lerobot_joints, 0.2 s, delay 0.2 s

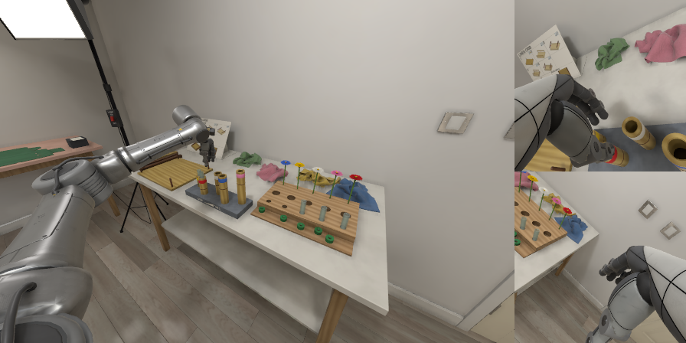R joints 14 106 31 111 -76 91 -148, 413 -381 372, 0 0 -100, 100 0 0, 104, tips 9 -10 133, 25 112 135, 7 113 135, -11 113 131. L joints 64 74 -45 88 65 -78 44, 735 497 210, -1 0 -100, -96 -28 1, 36, tips 14 -25 134, 26 -76 135, 7 -77 135, -11 -44 71. Torso joints 614. Base. Head 21 27. Camera 140 33 523, 83 32 -45, 36 -93 0
{"right_j1.pos": 13.5, "right_j2.pos": 105.9, "right_j3.pos": 30.6, "right_j4.pos": 111.1, "right_j5.pos": -76.1, "right_j6.pos": 91.0, "right_j7.pos": -148.1, "right_grip.pos": 100, "right_thumb_x.pos": 8.8, "right_thumb_y.pos": -9.9, "right_thumb_z.pos": 133.1, "right_index_x.pos": 24.9, "right_index_y.pos": 112.2, "right_index_z.pos": 134.9, "right_middle_x.pos": 6.5, "right_middle_y.pos": 112.7, "right_middle_z.pos": 135.3, "right_ring_x.pos": -11.4, "right_ring_y.pos": 113.1, "right_ring_z.pos": 131.4, "left_j1.pos": 64.4, "left_j2.pos": 73.7, "left_j3.pos": -45.4, "left_j4.pos": 88.3, "left_j5.pos": 65.3, "left_j6.pos": -77.7, "left_j7.pos": 43.9, "left_grip.pos": 34, "left_thumb_x.pos": 14.3, "left_thumb_y.pos": -24.7, "left_thumb_z.pos": 134.3, "left_index_x.pos": 26.0, "left_index_y.pos": -76.3, "left_index_z.pos": 135.2, "left_middle_x.pos": 6.9, "left_middle_y.pos": -76.6, "left_middle_z.pos": 135.0, "left_ring_x.pos": -10.7, "left_ring_y.pos": -43.7, "left_ring_z.pos": 71.3, "t1.pos": 614.1, "forward.pos": 0.0, "left.pos": 0.0, "turn_left.pos": 0.0, "pan.pos": 20.9, "tilt.pos": 26.7}

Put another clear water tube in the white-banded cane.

{"right_j1.pos": 13.5, "right_j2.pos": 105.7, "right_j3.pos": 30.7, "right_j4.pos": 111.3, "right_j5.pos": -76.3, "right_j6.pos": 91.0, "right_j7.pos": -148.1, "right_grip.pos": 100, "right_thumb_x.pos": 8.8, "right_thumb_y.pos": -9.9, "right_thumb_z.pos": 133.1, "right_index_x.pos": 24.9, "right_index_y.pos": 112.2, "right_index_z.pos": 134.9, "right_middle_x.pos": 6.5, "right_middle_y.pos": 112.7, "right_middle_z.pos": 135.4, "right_ring_x.pos": -11.4, "right_ring_y.pos": 113.0, "right_ring_z.pos": 131.4, "left_j1.pos": 68.1, "left_j2.pos": 68.4, "left_j3.pos": -45.4, "left_j4.pos": 95.3, "left_j5.pos": 64.1, "left_j6.pos": -82.7, "left_j7.pos": 48.7, "left_grip.pos": 34, "left_thumb_x.pos": 14.6, "left_thumb_y.pos": -24.7, "left_thumb_z.pos": 134.4, "left_index_x.pos": 25.7, "left_index_y.pos": -76.0, "left_index_z.pos": 135.2, "left_middle_x.pos": 6.8, "left_middle_y.pos": -76.4, "left_middle_z.pos": 135.0, "left_ring_x.pos": -10.7, "left_ring_y.pos": -43.7, "left_ring_z.pos": 71.4, "t1.pos": 614.6, "forward.pos": -0.1, "left.pos": -0.2, "turn_left.pos": 0.0, "pan.pos": 20.8, "tilt.pos": 26.7}
